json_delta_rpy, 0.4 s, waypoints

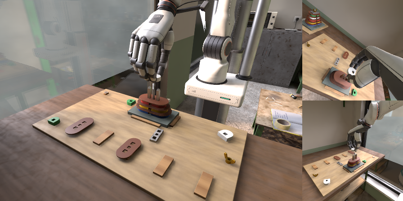R 555 -85 180, 1 -1 -100, 100 -5 1, 31, tips 22 43 175, 29 95 177, 6 96 178, -18 91 172, -40 94 156. Base. Camera 1054 184 380, -77 -44 -47, -51 86 1

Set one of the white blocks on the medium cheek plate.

{"arm": {"position": {"x": -7.8, "y": 13.4, "z": -9.3}, "rotation": {"roll": 0.9, "pitch": 0.6, "yaw": 5.4}, "grip": 0.12, "thumb": {"thumb_x": 0.5, "thumb_y": 11.8, "thumb_z": -3.3}, "index": {"index_x": -0.4, "index_y": -8.0, "index_z": -2.0}, "middle": {"middle_x": 0.0, "middle_y": -5.1, "middle_z": -1.5}, "ring": {"ring_x": 0.0, "ring_y": 0.8, "ring_z": 0.1}, "little": {"little_x": 0.1, "little_y": 0.6, "little_z": 0.0}}, "base": {"forward": 0.0, "left": -0.1, "turn_left": 0.0}}
